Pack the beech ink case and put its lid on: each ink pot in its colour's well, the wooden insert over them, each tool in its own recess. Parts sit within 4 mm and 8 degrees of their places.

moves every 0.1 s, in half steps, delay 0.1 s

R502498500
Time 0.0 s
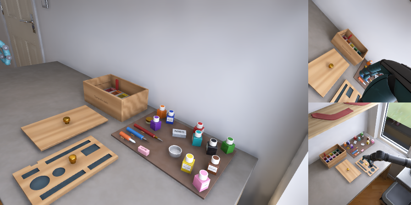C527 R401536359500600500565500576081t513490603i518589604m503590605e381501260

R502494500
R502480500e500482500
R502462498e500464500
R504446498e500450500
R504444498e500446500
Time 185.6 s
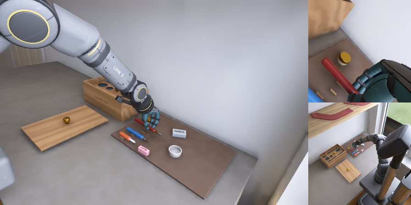C527 R503600404500600500565500576009t513528604i518549605m503550606e446505339

R487380527e470448482
R476394552504500498500e468456502
R463412576507498495500
R450438599511498491500
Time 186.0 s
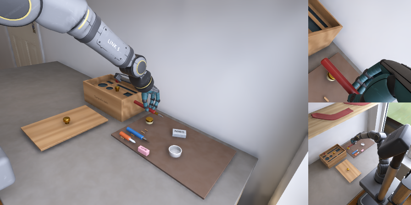C527 R501582409501600501565499576009t513528604i518549605m503550606e441496336

R443462612516498488500
R438482622518498488500
R435496625518498488500
R435504627516498488500
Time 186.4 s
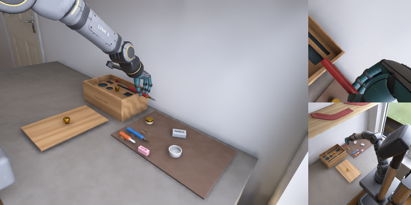C527 R493576427507599509564489576009t513528604i518549605m503550606e434493345

R435508627516498486500
R437510626518498484500
R438510622520496482500
R443508608518496486500
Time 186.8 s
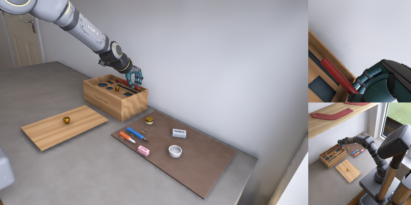C527 R483578447513598517562478575009t513528604i518549605m503550606e424496362

R451506595513498489500
R461510578
R469514563504500496500
R479514542
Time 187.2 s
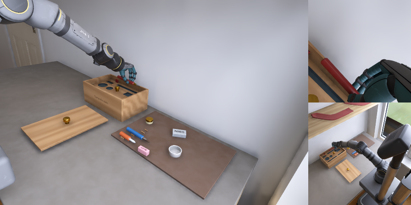C527 R476579462518595523560470574009t513528604i518549605m503550606e414503374

R489508523
hold
hold
hold
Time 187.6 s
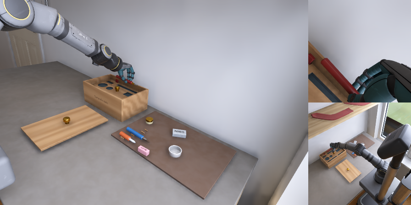C527 R474581467519595524559469574009t513528604i518549605m503550606e412508377

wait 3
R504498496
hold
hold
Rt500511497m501496498
hold
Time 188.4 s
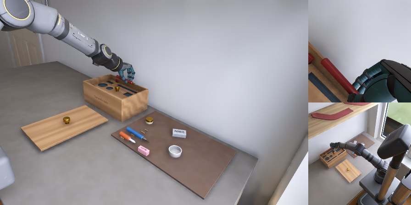C527 R474581466519595524560469574009t513528604i518549605m503550606e412508377

hold
R500518498502492502500
R502534496502488502500
R502546496502488502500
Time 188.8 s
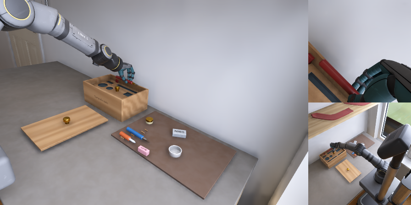C527 R474581466519595525559469575009t512527605i518549605m504549605e413508377

R502546498
R500536500t501512496i499493498
R500522498
R502510498
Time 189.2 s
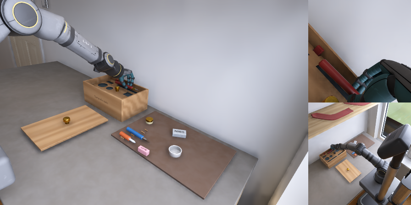C527 R474588466516595526555469577009t512527605i518549605m504549605e416511377

hold
hold
hold
Rt501506498i500496498m500498499
Rt500500501i500499500m500499500
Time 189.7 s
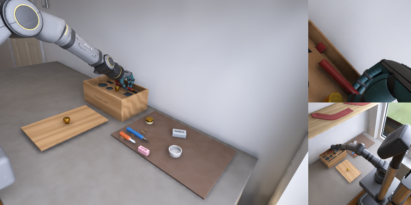C527 R475590466516595526555469577009t512528604i517549606m504549605e417512377

Rt500499500i500501500m500501500
Rt500499500i500502500m500502500
Rt500498500i500502500m500503500
Rt500497500i500503500m500503500
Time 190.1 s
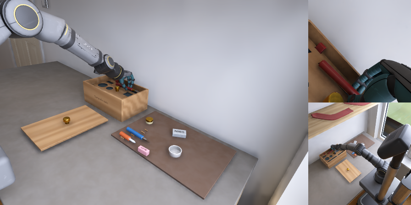C527 R475589466516595526555469577012t512526605i517551606m504551606e417512377

Rt500495500i500505500m500504500
Rt500494500
hold
Rt501495500
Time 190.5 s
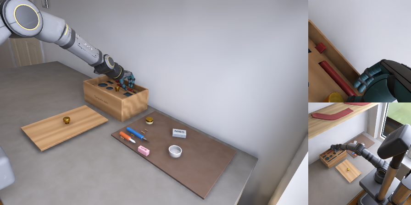C527 R475589466516595526555469577018t512524604i517555606m504555606e417512377

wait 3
Ri500499500
hold
Rt500497501
hold
R500486500t500493501i500504500m500504500
R500462500t500492501
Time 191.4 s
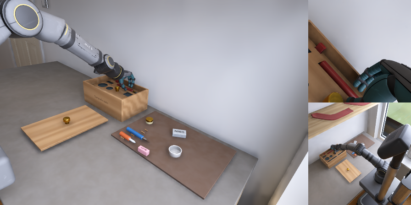C527 R475589466516595526555469577021t513522604i517555606m504556606e417512377

R506438485t500492500
R513426459t500501500
R523440426498500502500t500504500
R530464399494500503500t500505500
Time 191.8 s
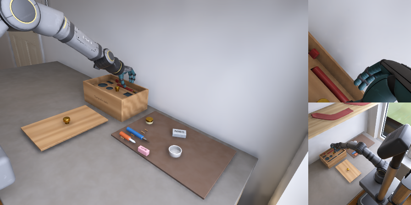C527 R475582464516595526555469577032t513514605i517559606m504559606e417506374

R536488381491500507500
R537504371489500507500
R540514366489500507500
R538520365489500507500
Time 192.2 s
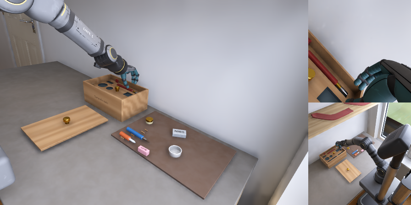C527 R480578447514596523556473578028t513519605i517559606m504559606e422496363

R540524364489500507500
R540526364489500507500
R540526366489500507500
R540526366491500507500
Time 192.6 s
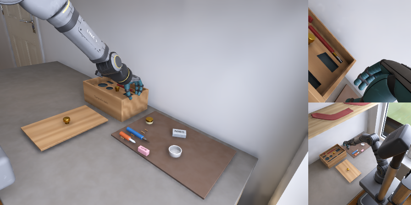C527 R486582426511598517557479579028t513519605i517559606m504559606e429491350

R540526366491500507500
R540528366489500507500
R539530370489500507500
R539530376489500507500
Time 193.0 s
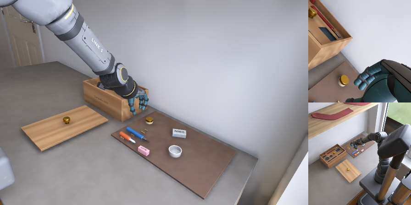C527 R492586404508599512558486580028t513519605i517559606m504559606e437490333

R535532387491500507500e540554366
R532538399e529556387
R526546418e521548422
R519556444e518536464
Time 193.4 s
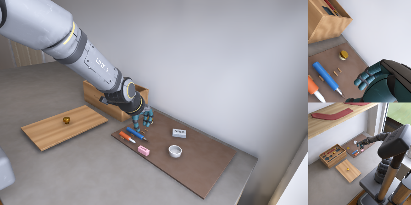C527 R497592385504600507558492581028t513519605i517559606m504559606e443497313

R510550467e515524494
R506534485e509512505
R503516494e504504504
Re502502504
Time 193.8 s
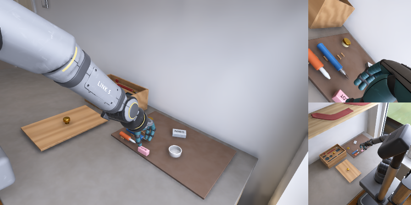C527 R499599378504600507558493581028t513519605i517559606m504559606e446502309

Re500500502
Re500500500
R500500500e500500500
hold
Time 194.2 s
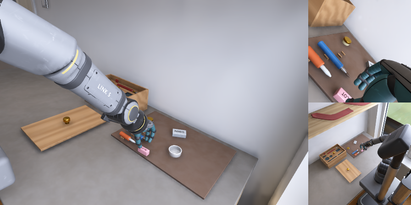C527 R499600378504600506558493581028t513519605i517559606m504559606e446502309

hold
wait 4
R500500502
hold
hold
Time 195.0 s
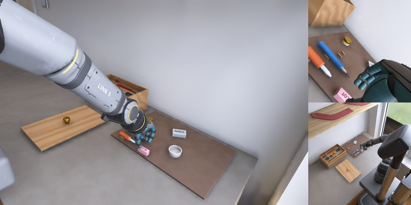C527 R499600378504600506558493581028t513519605i517559606m504559606e446502309

hold
R500514500498500500500
R498528502
R498538502
R500540502
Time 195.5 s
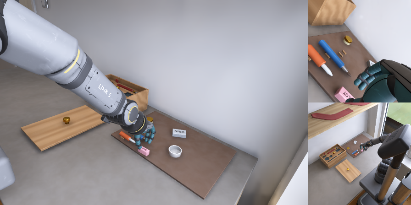C527 R499602378504600506558493581028t513519605i517559606m504559606e446503311

R500530500
hold
hold
hold
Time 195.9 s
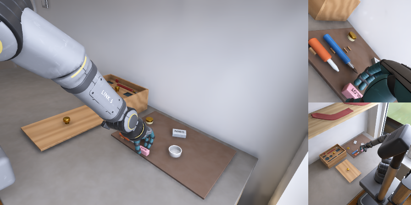C527 R498607378504600506558493581028t513519605i517559606m504559606e448504314

hold
Rt500504500i500495500m500497500
Rt500506500i500493500m500494500
Ri500493500
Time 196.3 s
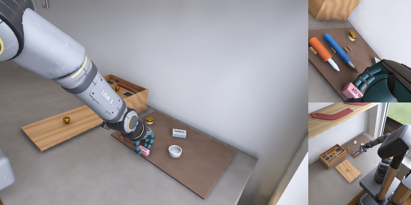C527 R498607378504600506558493581024t513521605i517557606m504558606e448504315

Rt500505500i500493500m500494500
Rt500505500i500493500m500494500
Ri500496500m500494500
Rt500503499i500496499m500499499
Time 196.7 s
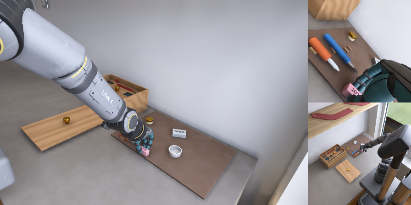C527 R499607378504600506558493581013t513525605i517550607m504551606e448504315

Rt500507498i500494498m500499499
Rt501512496i500492497m500498498
Rt501514495i500491496m500496498
R500494500t501513496
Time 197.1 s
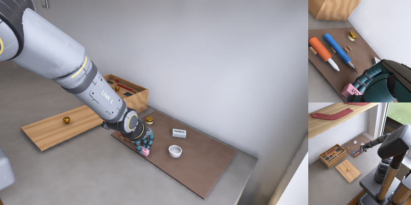C527 R498607378504600506558493581012t513526605i518549606m504551605e448504315

R500472500i499491497
R500442500
R497412506
R494394513
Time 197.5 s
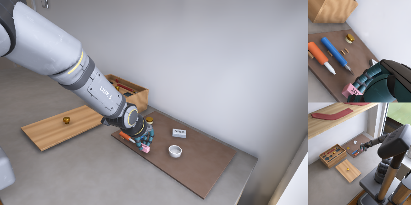C527 R498602378504600506559493581012t513526605i518549606m504551605e447503313

R484392534
R471402559
R458422586502500498500
R447442607504500498500
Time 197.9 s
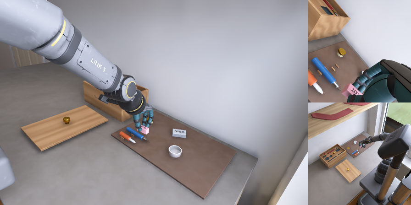C527 R497588382504600506559493581012t512526605i518549606m504551605e441496309

R440460618506502499500
R439472626506502499500
R437480630506502499500
R436484632506502497500
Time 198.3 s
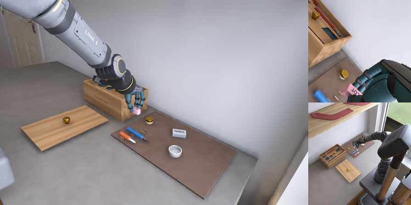C527 R487580402505600508559491580012t512526605i518549606m504551605e435488325

R436484632506502497500
R436484632506502497500
R434484631506502497500
R434486631
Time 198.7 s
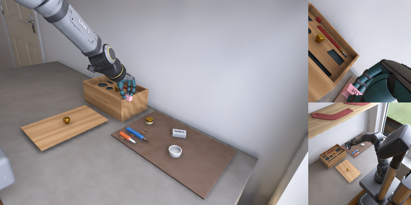C527 R478578423506599511560488579012t512526605i518549606m504551605e426486345

R434486631506502497500
R434488631t502512497
R434488631506502497500
R434490631e464548570
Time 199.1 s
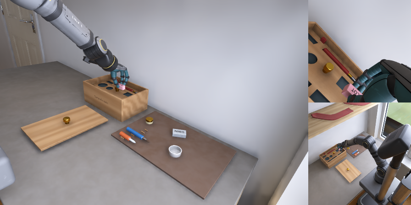C527 R468577444507599514561485578012t513526605i518549606m504551605e418489359

R434490631506502499500
R435492627508502497500
R440494620508502497500
R445496608508502497500
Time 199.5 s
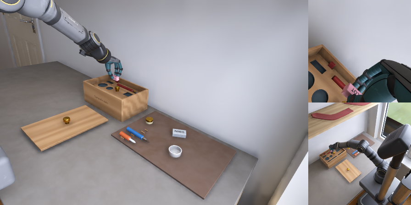C527 R458575465508598516561482577012t513526605i518549606m504551605e413497370

R453500595
R458506582
R468518565
R479528546
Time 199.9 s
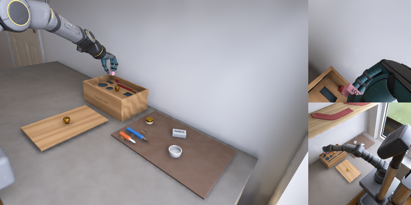C527 R450575481509598519562480576012t513526605i518549606m504551605e410509378

R487526527
hold
R500506504
hold
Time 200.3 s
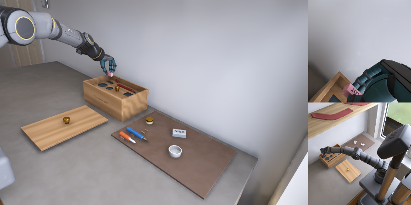C527 R448579485509598519562479576012t513526605i518549606m504551605e409517382

hold
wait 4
R502498496
hold
hold
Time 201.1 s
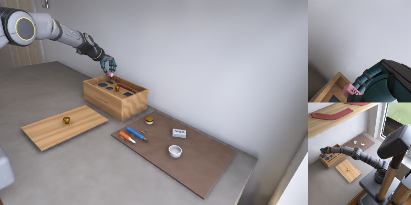C527 R448579485509598519562479576012t513526605i518549606m504551605e409518382

hold
hold
R502516502500506504500
R501532506499510506500
R501546506497510506500
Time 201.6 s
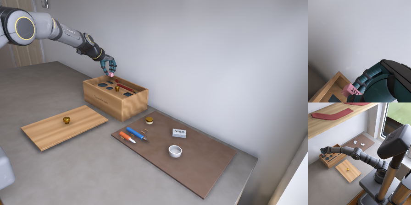C527 R449580485509598519562479576012t513526605i518549606m504551605e409518382

R500546504t503513496m500497499
R500538502
R502526500
R502514496
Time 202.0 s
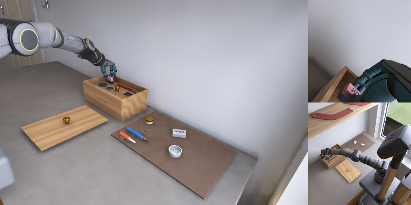C527 R448586486508598518566482573012t513526605i518549606m504551605e409525384

R503506494
R503502492
R503502492
R503504494
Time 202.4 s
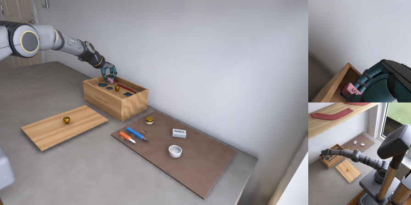C527 R449589486508598518566482573012t514526605i518550606m504551605e409526384

R500504496
R500504498t501512496i499490496
hold
hold
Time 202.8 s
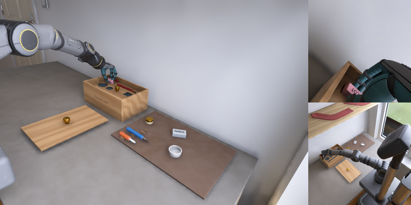C527 R449589485508598518566482573012t513526605i517550606m504551605e409525384

hold
Rt501509498i500493498m500498500
Rt500503499i500497499m500499499
Rt500499500i500501500m500501500
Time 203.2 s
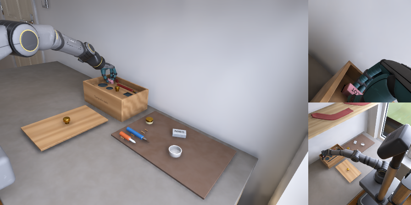C527 R449590485508598518566482573012t513526605i517550606m504551606e409526384

Rt500499500i500501500
Rt500498500i500502500m500502500
Rt500498500i500502500m500503500
Rt500496500i500506500m500504500
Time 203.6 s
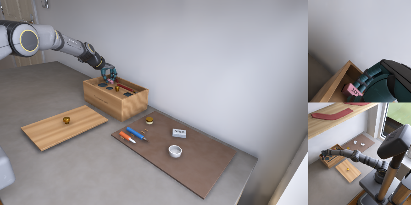C527 R449590485508598518566482573016t512524605i517552606m504553605e409526384

Rt500498500
hold
hold
Ri500500499
hold
